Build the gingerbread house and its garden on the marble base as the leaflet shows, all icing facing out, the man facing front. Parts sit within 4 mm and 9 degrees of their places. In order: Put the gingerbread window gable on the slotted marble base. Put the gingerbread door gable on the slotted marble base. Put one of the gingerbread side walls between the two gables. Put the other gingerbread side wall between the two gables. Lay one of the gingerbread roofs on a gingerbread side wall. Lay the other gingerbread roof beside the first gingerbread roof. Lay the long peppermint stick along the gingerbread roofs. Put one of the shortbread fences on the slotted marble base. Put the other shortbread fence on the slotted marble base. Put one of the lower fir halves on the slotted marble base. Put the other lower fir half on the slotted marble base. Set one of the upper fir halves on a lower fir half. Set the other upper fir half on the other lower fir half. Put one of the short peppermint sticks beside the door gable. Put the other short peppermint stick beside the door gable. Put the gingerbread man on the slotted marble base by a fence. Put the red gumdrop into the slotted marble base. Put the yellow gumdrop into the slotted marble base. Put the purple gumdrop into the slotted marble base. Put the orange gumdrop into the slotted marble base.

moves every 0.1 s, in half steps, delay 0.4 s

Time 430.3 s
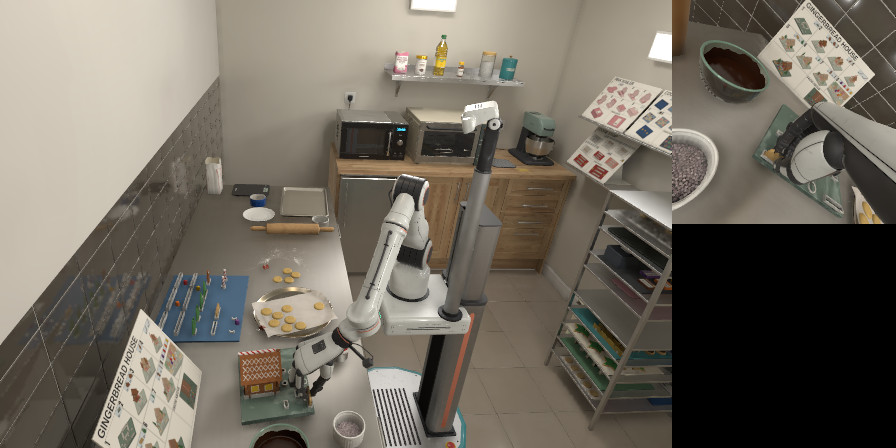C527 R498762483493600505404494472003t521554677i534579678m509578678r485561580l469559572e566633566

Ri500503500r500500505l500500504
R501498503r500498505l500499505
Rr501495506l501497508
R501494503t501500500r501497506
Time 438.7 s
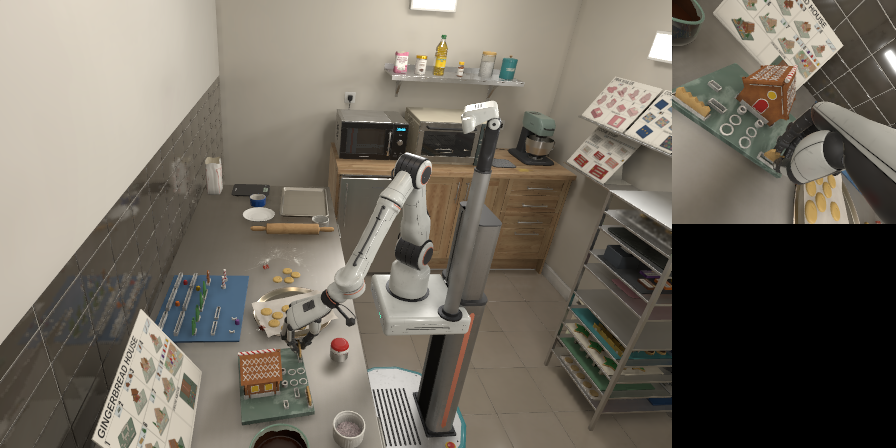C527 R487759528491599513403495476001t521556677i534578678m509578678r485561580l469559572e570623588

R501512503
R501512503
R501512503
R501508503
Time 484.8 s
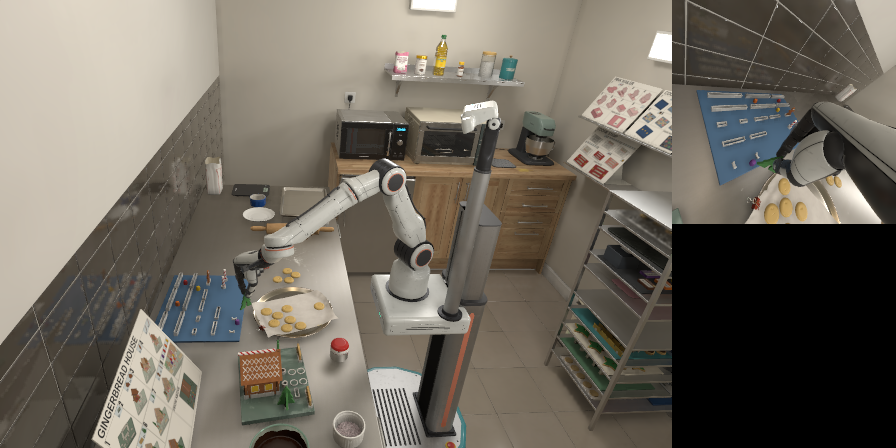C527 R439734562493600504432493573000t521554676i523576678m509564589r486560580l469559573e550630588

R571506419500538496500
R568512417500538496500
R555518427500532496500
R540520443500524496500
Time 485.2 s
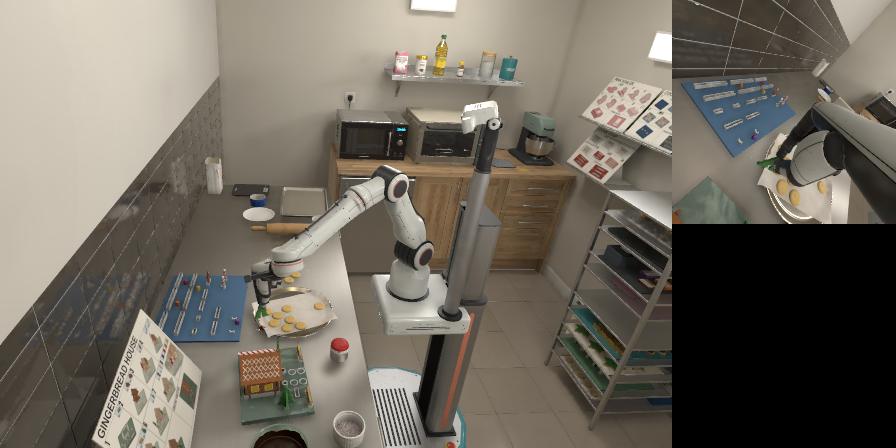C527 R455731546495600505455493589000t521554676i523576678m509564589r486560580l469559573e551632579

R524516467499514497500
R512506487
R504500500
hold
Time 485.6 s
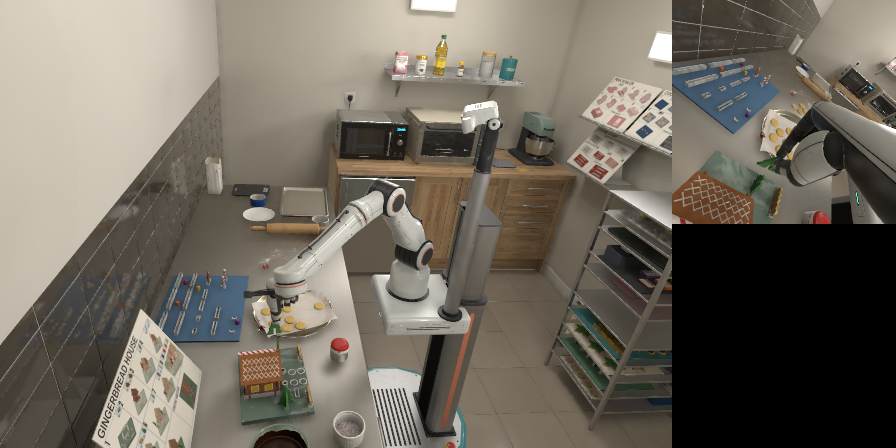C527 R467734529497600506479493598000t521554676i523576678m509564589r486560580l469559573e548639567

hold
hold
hold
R502498505
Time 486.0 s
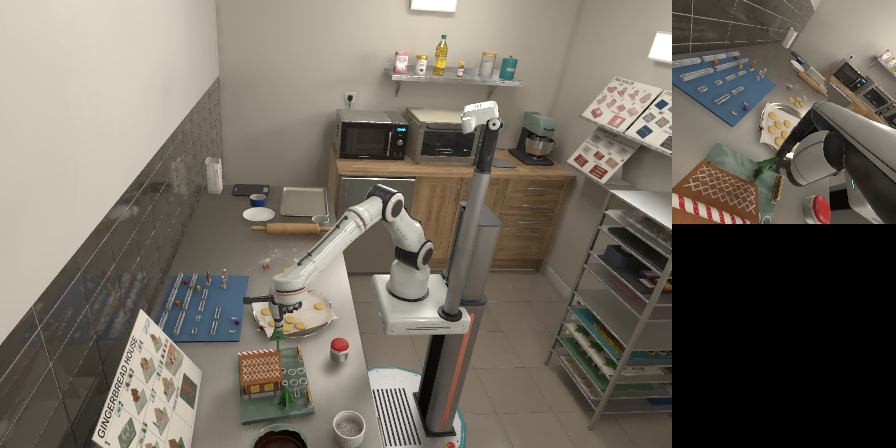C527 R469735526498600506483494598000t521554676i523576678m509564589r486560580l469559573e547642564

hold
hold
hold
R501508503501504498500
R503518503501508498500
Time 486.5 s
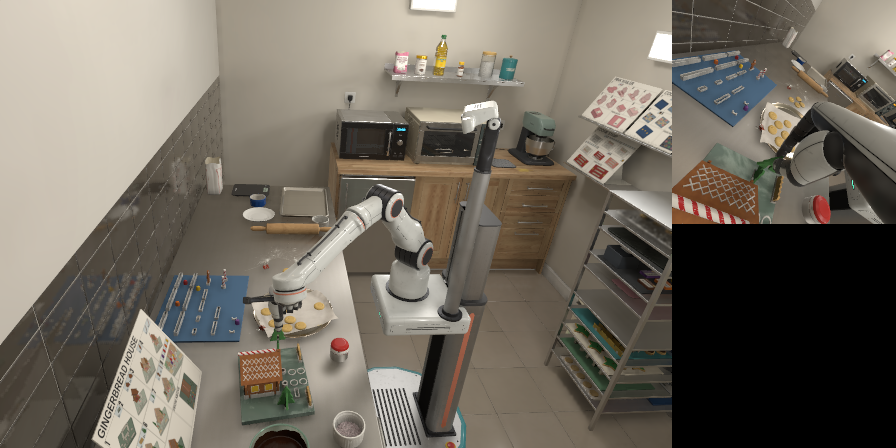C527 R469736526498600506483494598000t521554676i523576678m509564589r486560580l469559573e547642564

R503524503
R501524503
R501528503
R501530503
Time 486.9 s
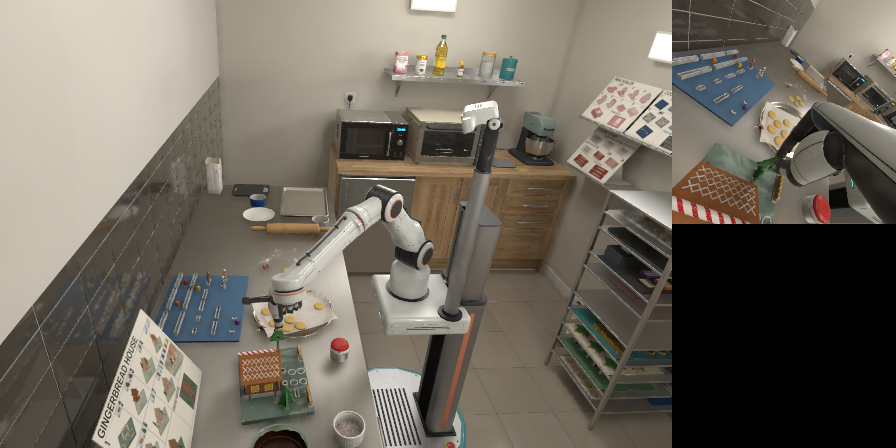C527 R469737526499600506485494599000t521554676i523576678m509564589r486560580l469559573e546642564

R503526503
R503522503
R501522503
R501524503
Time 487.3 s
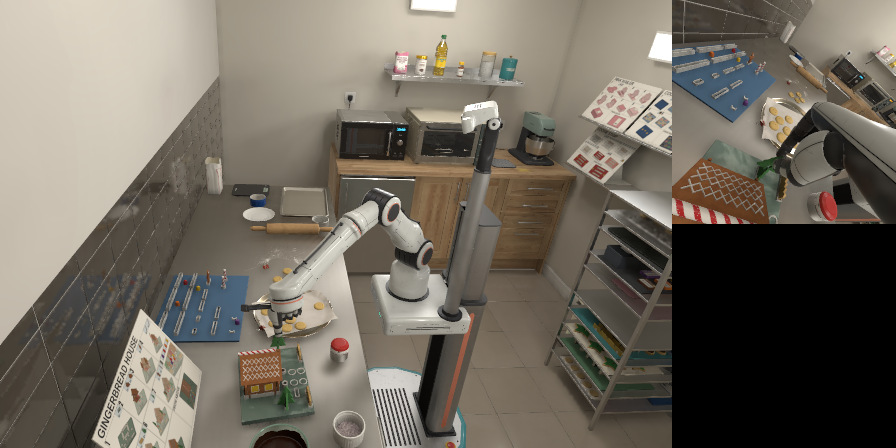C527 R469743526499600507486493599000t521554676i523576678m509564589r486560580l469559573e545645562

R502516501t502510497r500501499
hold
hold
hold
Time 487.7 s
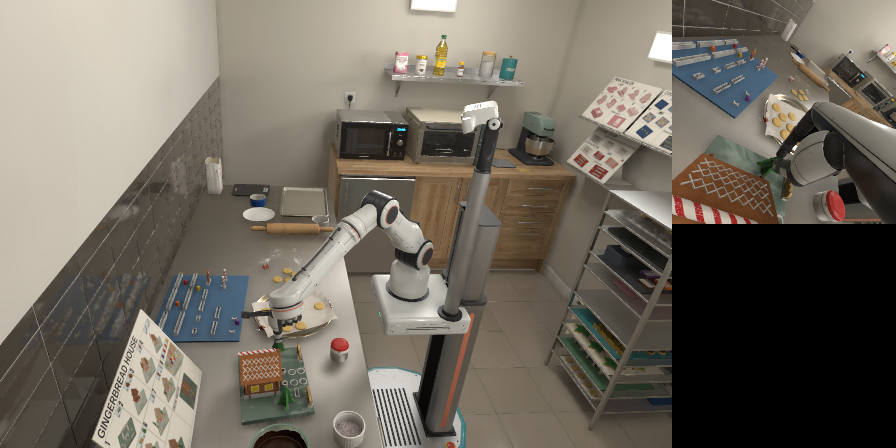C527 R469749526500600507486493599000t521554676i523576678m509564589r486560580l469559573e544646561

Rt501508498i501492498
Rt500503499i500497499
Rt500499500i500501500
Rt500498500
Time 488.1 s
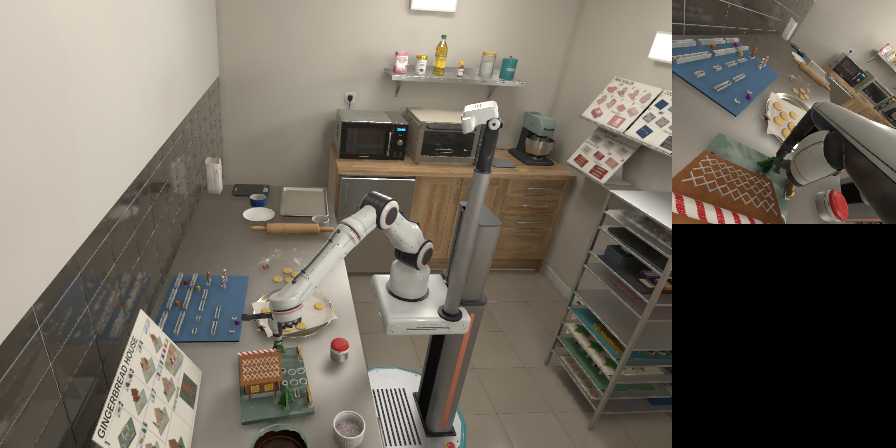C527 R469751526499600506486494599000t521554676i523576678m509564589r486561580l469559572e543647560

Rt500498500i500502500
Rt500498500i499502500
Rt500496500i499504500
Ri499505500
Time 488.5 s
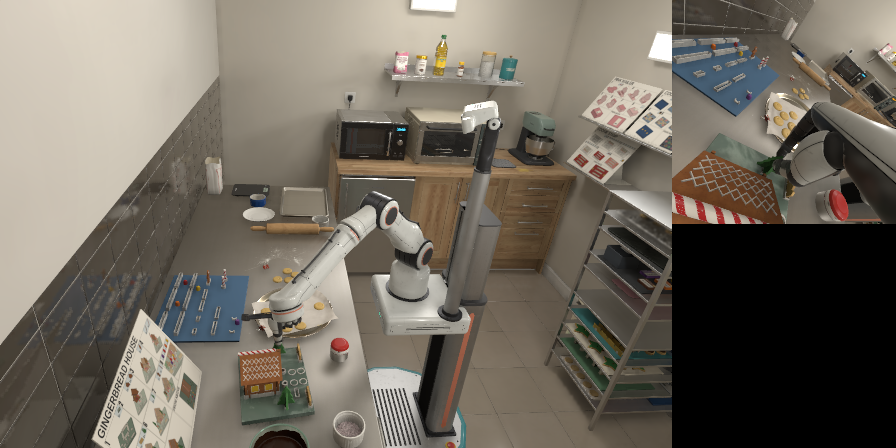C527 R469751526499600506486494599000t521553676i523578678m509564589r486561580l469559572e543647560

Rt500498500
Rt501501500i500502500
hold
Rt500501500i500501500m500498504r500498503l501498503
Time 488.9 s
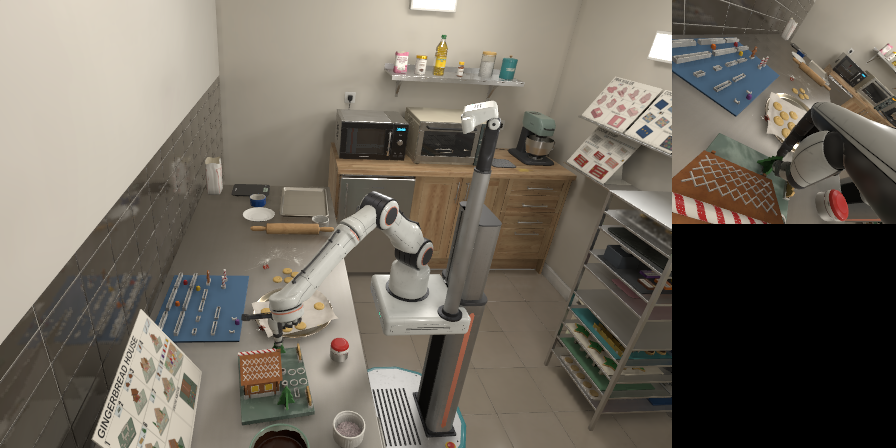C527 R469751526499600506486494599002t521549676i523581678m509564589r486561580l469559572e543647560

R502494501m500499506r500499505l500499505
R503478499t500499500m499498511r500495507l501496506
R502460501i500501500r500498508l501498507
R500450506m499501506r500500505l501499506
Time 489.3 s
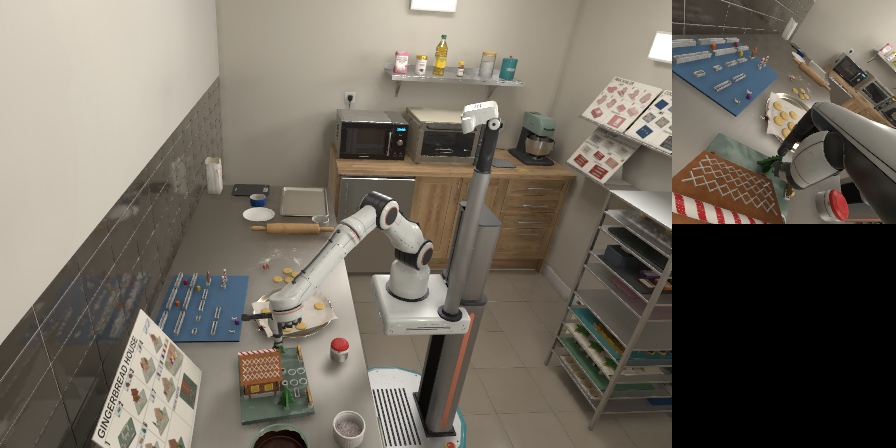C527 R469751526499600506486494599002t522550676i523582678m509564589r486561580l469559572e543647560

R493456512m500500503r500501505
R480474535500504504500m500500503r500500503l500500503
R467492560499508508500m500500503r500500503
R456502584497512512500m500500503r500500502
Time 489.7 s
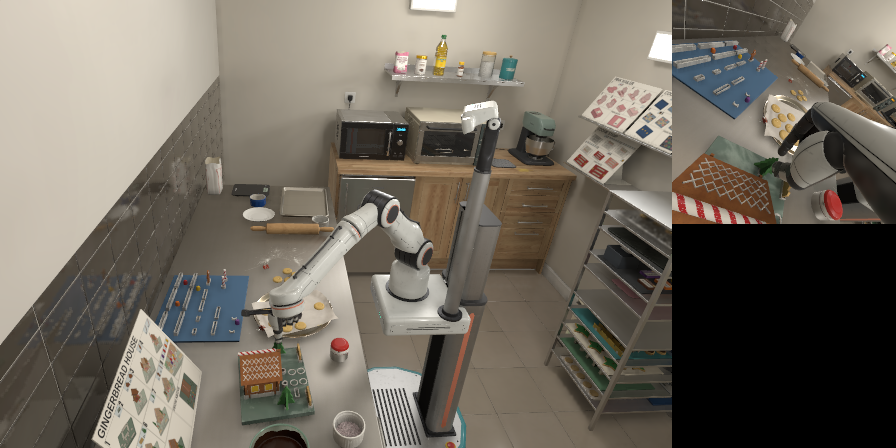C527 R470745526499600506486494599003t521549676i523584678m509562600r486557589l470555580e544646561

R450504592499514514500
R449508596499514514500
R450508594499512514500
R450508594500512517500
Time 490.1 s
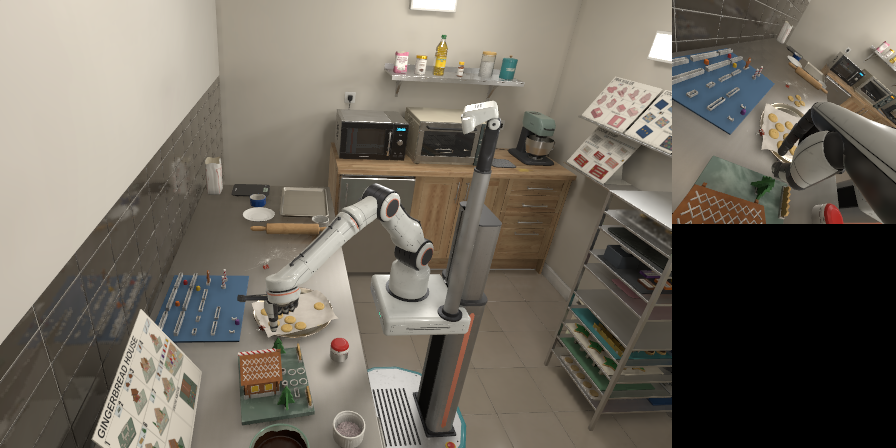C527 R464741535496600505490494599003t521549676i523584678m509562604r486558593l469555584e544642566

R450508594500514517500
R450510594500514515500
R448510593502514516500
R446510592502514516500
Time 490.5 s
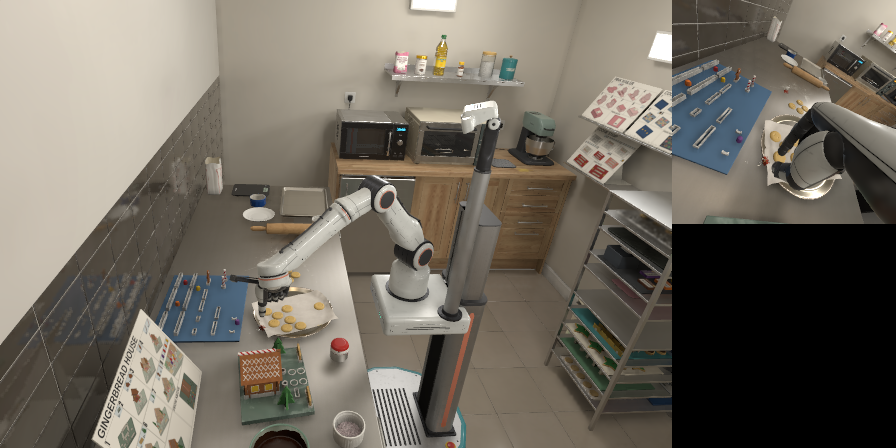C527 R450743558484599505502496600003t521549676i523584678m509562605r486558593l469555584e541639576

R446510592502512516500
R446512592502512516500
R446512592502512516500
R444512587502512516500
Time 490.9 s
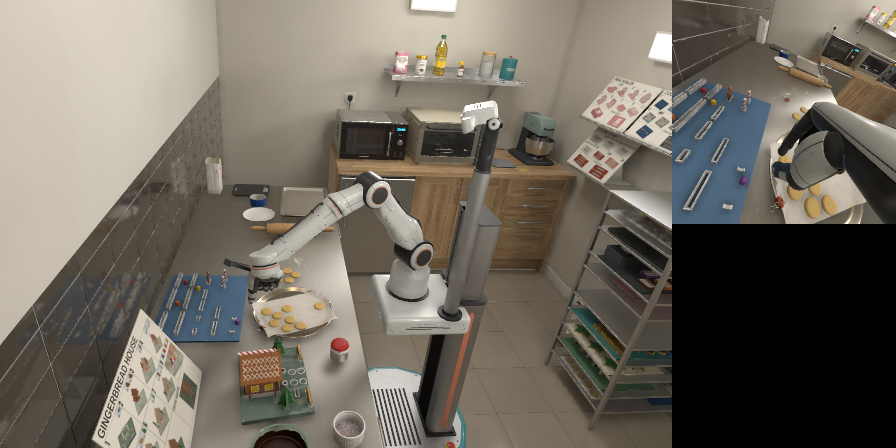C527 R439745575475597506511496599003t521549676i523584678m509562605r486558593l469555584e538639581

R439510588503512514500
R438512585503512514500
R437512578503510514500t500497500i499502500
R444510564503508510500
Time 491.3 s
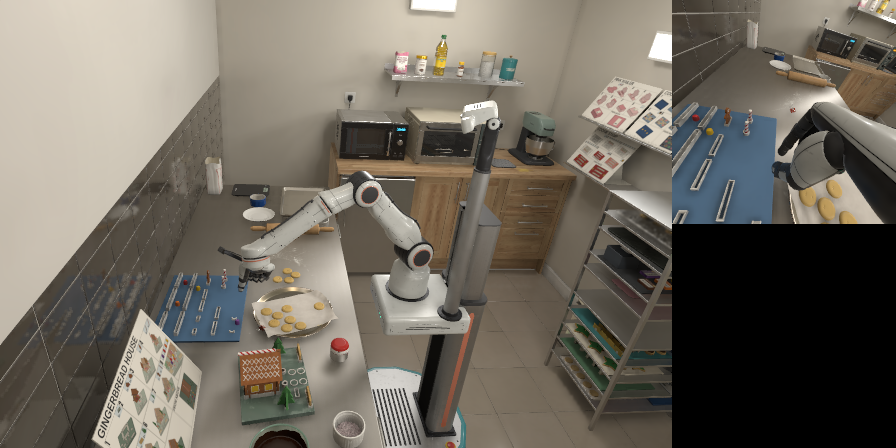C527 R427748595466594510521497598003t521549676i523584678m509562605r486558593l469555584e532641587

R456506545501506507500
R477502521
hold
R500498500
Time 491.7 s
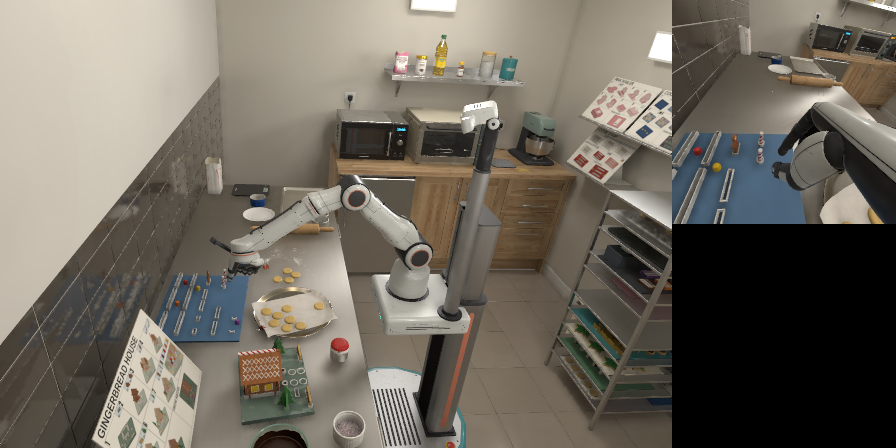C527 R412751613459590514529498596005t521548676i522585678m509562605r486558593l469555584e524647592

hold
hold
hold
hold
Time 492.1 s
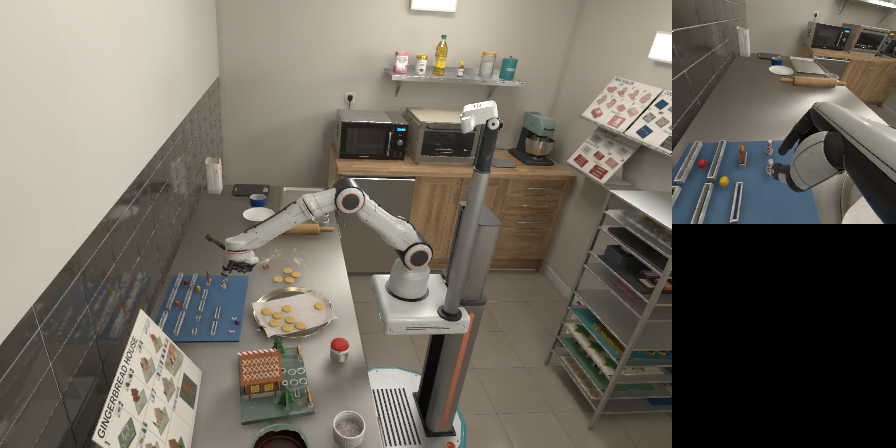C527 R408752617457589515531499595007t521546676i522586678m509562605r486558593l469555584e520651594

R501498498
hold
R502498501
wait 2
R499504504500494500500
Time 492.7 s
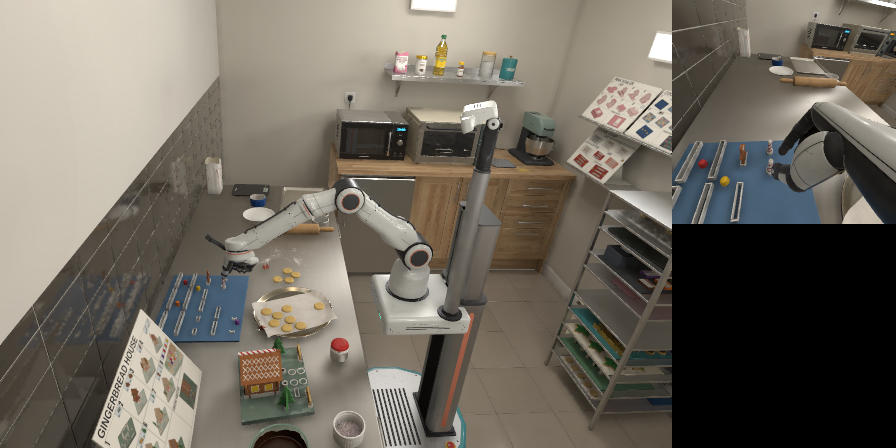C527 R407752617457589515531498595007t521546676i522586678m509562605r486558593l469555584e520651593

R495512507502488501500
R492522510502486501500
R488530508500486500500
R486532507
R489528506
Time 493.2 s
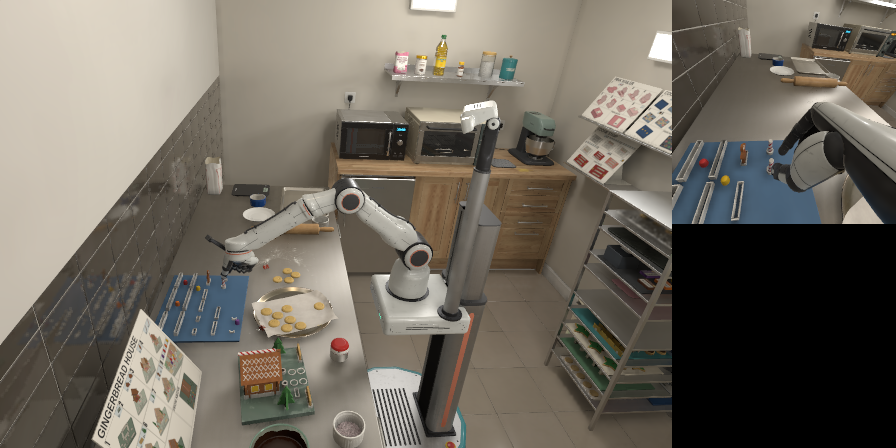C527 R407752617457589515529498596007t521546676i522586678m509562605r486558593l469555584e520651594

R494514504
hold
hold
Rt500502500i500497500
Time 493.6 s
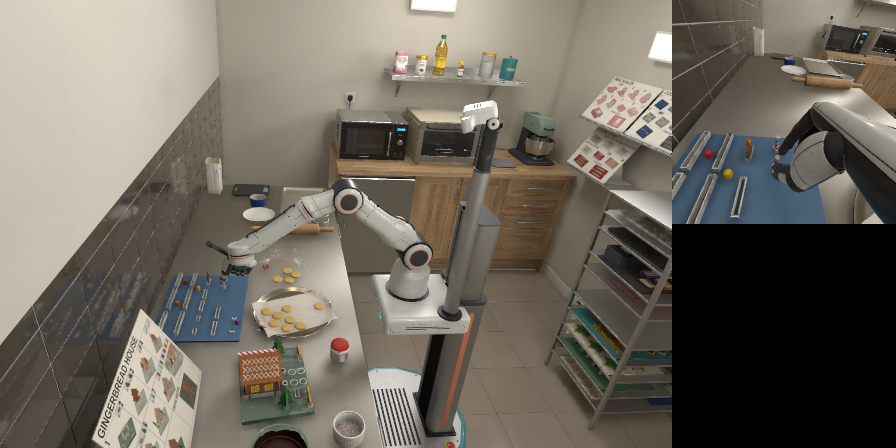C527 R404758618456589511520498598007t521546676i522586678m509562605r486558593l469555584e518653595

Rt500505500i501495500
Ri501495500
Rt500504500i501494500
Rt500504500i500495500
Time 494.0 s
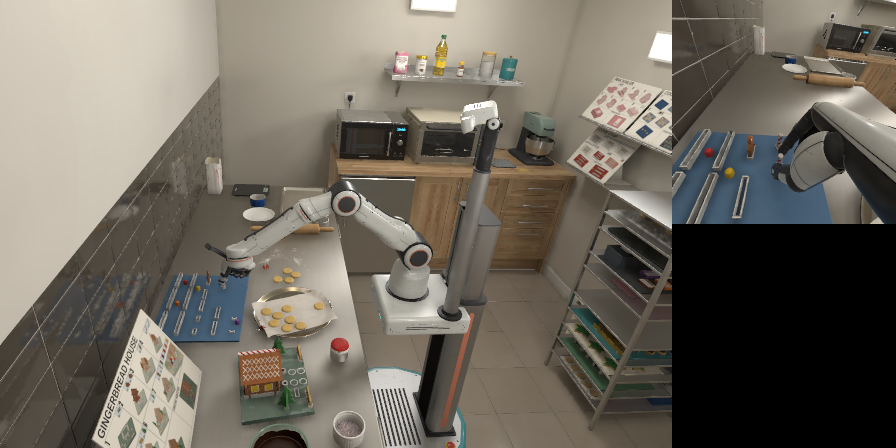C527 R403760619456589511521498598007t521546676i522586678m509562605r486558593l469555584e517654595

Ri500494500
Rt500502499i500497498
Rt500506498i501493497m500500496r500500497l501501497
R502496501t501510497i502491496r500500496l501501496
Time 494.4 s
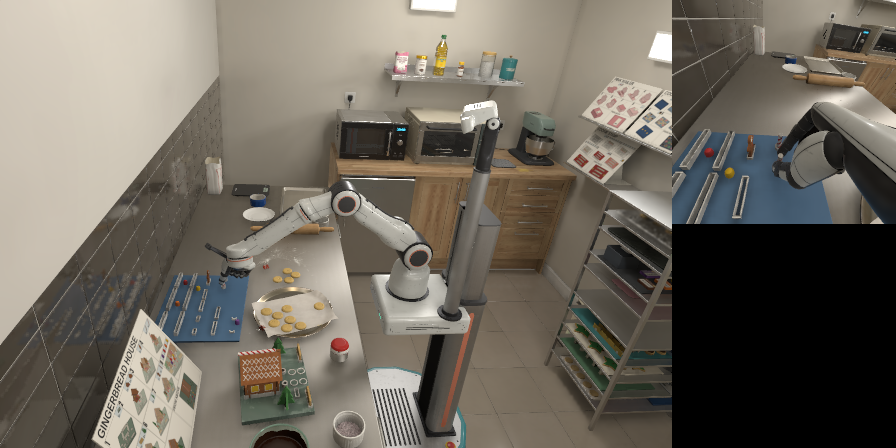C527 R403760619456589511521498598000t521550676i523581678m509562605r486558593l469555584e517654595

R502478501m500500495r500500496
R503458497t501510497i502491497m500500495r500500496l501501496
R516452481500498500500r499500496
R531458461500494500500i501490497m500500496r499500496l501501497
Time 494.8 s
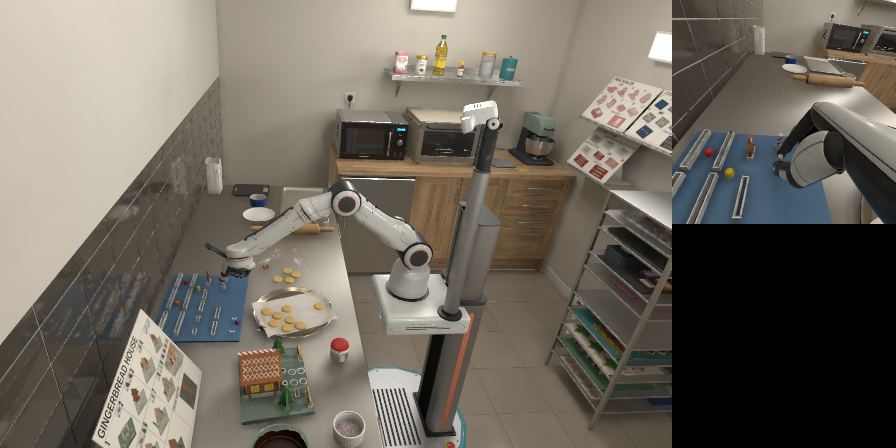C527 R403760619456589511521498598000t521551676i523578678m509562605r486558593l470556584e517654595

R548474439500490500500m500500496r500501496l500501497
R562488426500490500500
R568492422500488500500m500500496r500501496l500501497
R571490421500486500500m500500496r499501496l500501497
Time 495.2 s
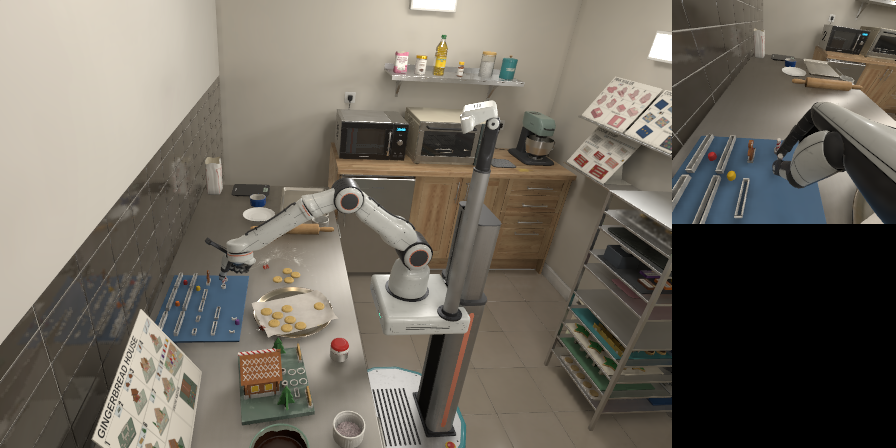C527 R404754617456589511520498598000t522552676i524578678m509562598r486558587l470557579e520650594

R574488424501486498500
R575486425499486497500m500501497r500502498l500501498
R573484426499488497500
R574484424499486497500
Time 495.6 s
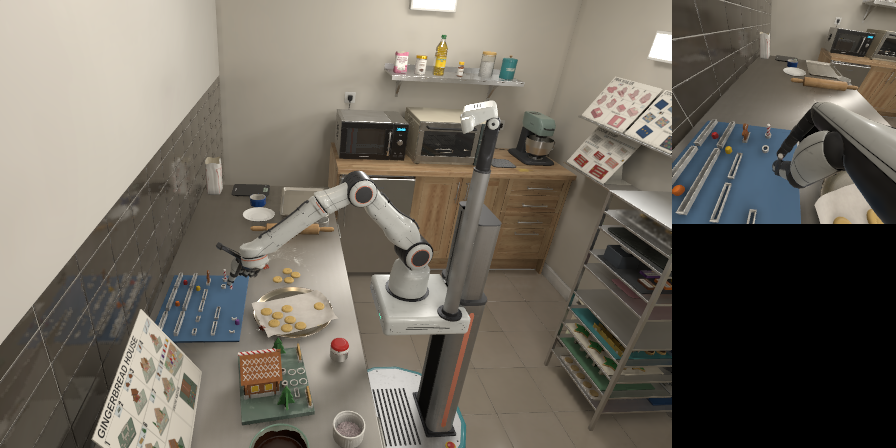C527 R417750601454589508512498599000t522552676i523578678m509562594r486558583l470558575e530642590

R573484426498486499500
R575484426498486499500
R573484426499486497500
R574484424499486497500
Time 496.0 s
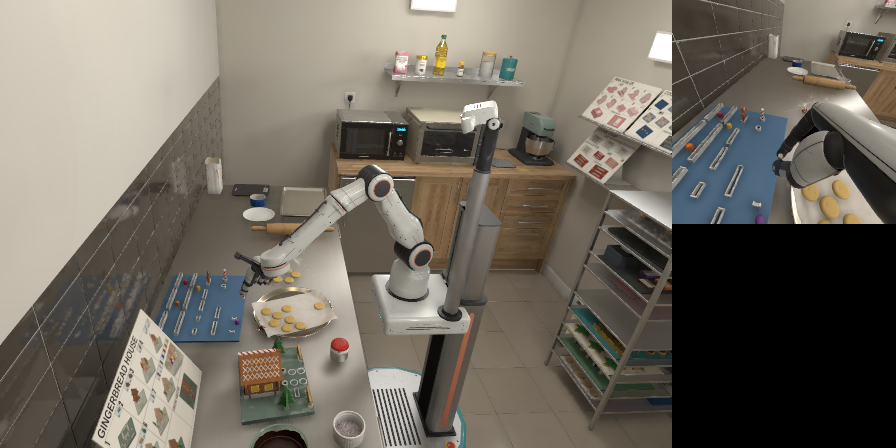C527 R432747584454589503502497600000t522552676i523578678m509564590r486560580l469560572e542634586

R573484426499486497500
R569486424499486497500
R566490421499486497500
R566494416499486497500
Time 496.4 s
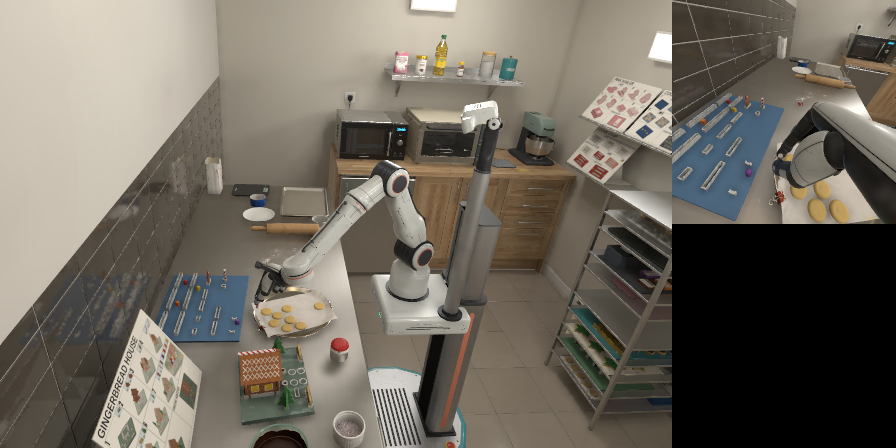C527 R450743565454589498490497599000t522552676i523578678m509564590r486560580l469560572e556628584

R559496416498486499500
R557500411498486499500
R550506408499488497500
R542512405499488497500
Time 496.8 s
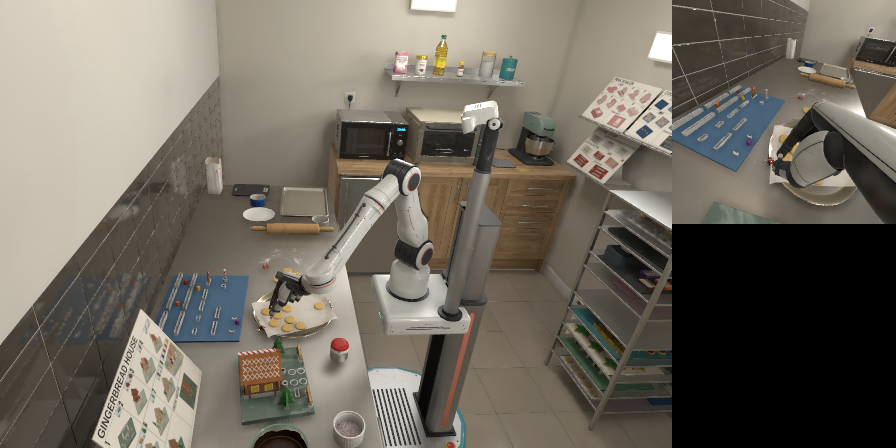C527 R465741547454589494480497598000t522552676i523578678m509564590r486560580l469560572e563627581

R532520403498488499500
R523526404498490499500
R511534401
R499538407496494499500
